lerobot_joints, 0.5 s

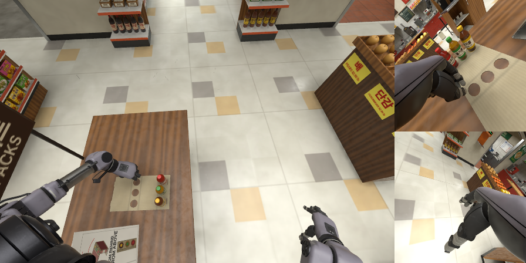R joints -12 20 113 14 -63 8, 423 -355 198, 0 0 -100, 100 0 0, 96, tips 15 -12 123, 26 105 124, 5 106 125, -16 106 122, -40 102 103. L joints -28 45 89 89 -56 -94, 213 431 60, 0 -1 -100, -34 94 -1, 3, tips 15 -39 124, 21 -57 125, 5 -57 125, -11 -40 66, -27 -38 59. Torso joints 686. Base. Head 30 62. Camera 216 32 960, 41 23 -88, 50 -87 0
{"right_j1.pos": -11.8, "right_j2.pos": 19.7, "right_j3.pos": 112.5, "right_j4.pos": 14.4, "right_j5.pos": -62.8, "right_j6.pos": 8.3, "right_grip.pos": 100, "right_thumb_x.pos": 15.0, "right_thumb_y.pos": -12.0, "right_thumb_z.pos": 123.1, "right_index_x.pos": 25.9, "right_index_y.pos": 105.4, "right_index_z.pos": 124.4, "right_middle_x.pos": 5.0, "right_middle_y.pos": 106.3, "right_middle_z.pos": 125.3, "right_ring_x.pos": -16.1, "right_ring_y.pos": 106.2, "right_ring_z.pos": 121.7, "right_little_x.pos": -39.7, "right_little_y.pos": 102.0, "right_little_z.pos": 103.2, "left_j1.pos": -27.9, "left_j2.pos": 44.9, "left_j3.pos": 88.8, "left_j4.pos": 89.2, "left_j5.pos": -56.3, "left_j6.pos": -94.4, "left_grip.pos": 4, "left_thumb_x.pos": 15.2, "left_thumb_y.pos": -38.6, "left_thumb_z.pos": 123.8, "left_index_x.pos": 21.3, "left_index_y.pos": -56.7, "left_index_z.pos": 125.0, "left_middle_x.pos": 5.0, "left_middle_y.pos": -57.3, "left_middle_z.pos": 125.1, "left_ring_x.pos": -11.3, "left_ring_y.pos": -40.0, "left_ring_z.pos": 65.7, "left_little_x.pos": -27.1, "left_little_y.pos": -37.8, "left_little_z.pos": 59.0, "t1.pos": 686.1, "forward.pos": 0.0, "left.pos": 0.0, "turn_left.pos": 0.0, "pan.pos": 29.9, "tilt.pos": 61.9}

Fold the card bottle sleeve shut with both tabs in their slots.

{"right_j1.pos": -11.8, "right_j2.pos": 19.7, "right_j3.pos": 112.5, "right_j4.pos": 14.5, "right_j5.pos": -62.8, "right_j6.pos": 8.3, "right_grip.pos": 100, "right_thumb_x.pos": 15.0, "right_thumb_y.pos": -12.0, "right_thumb_z.pos": 123.1, "right_index_x.pos": 25.9, "right_index_y.pos": 105.4, "right_index_z.pos": 124.4, "right_middle_x.pos": 5.0, "right_middle_y.pos": 106.3, "right_middle_z.pos": 125.3, "right_ring_x.pos": -16.1, "right_ring_y.pos": 106.2, "right_ring_z.pos": 121.8, "right_little_x.pos": -39.7, "right_little_y.pos": 102.0, "right_little_z.pos": 103.2, "left_j1.pos": -23.0, "left_j2.pos": 37.3, "left_j3.pos": 79.3, "left_j4.pos": 84.5, "left_j5.pos": -58.7, "left_j6.pos": -101.4, "left_grip.pos": 4, "left_thumb_x.pos": 15.0, "left_thumb_y.pos": -37.3, "left_thumb_z.pos": 124.2, "left_index_x.pos": 21.3, "left_index_y.pos": -56.5, "left_index_z.pos": 126.1, "left_middle_x.pos": 5.0, "left_middle_y.pos": -56.7, "left_middle_z.pos": 125.7, "left_ring_x.pos": -11.3, "left_ring_y.pos": -40.1, "left_ring_z.pos": 66.2, "left_little_x.pos": -27.1, "left_little_y.pos": -37.8, "left_little_z.pos": 60.0, "t1.pos": 686.1, "forward.pos": 0.0, "left.pos": 0.0, "turn_left.pos": 0.0, "pan.pos": 29.9, "tilt.pos": 61.9}
